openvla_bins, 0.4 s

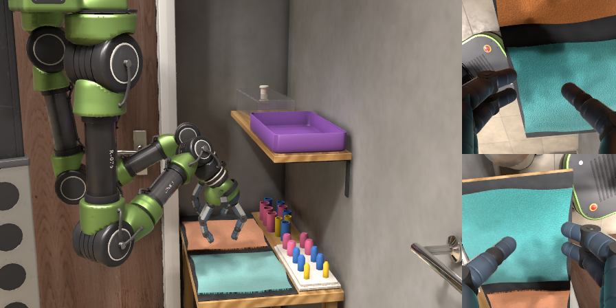R -23 212 1570, 0 97 24, -99 4 -16, 47, tips 0 -33 146, 12 31 147, -12 31 147. L -54 165 1753, -1 97 24, 100 2 -5, 46, tips 0 33 146, 12 -31 146, -12 -31 146. Base. Camera 1480, 0 -97 -24

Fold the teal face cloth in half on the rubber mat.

128 145 133 128 128 128 94 128 128 128 128 128 128 128 128 128 128 146 133 128 128 128 95 128 128 128 128 128 128 128 128 128 128 128 128
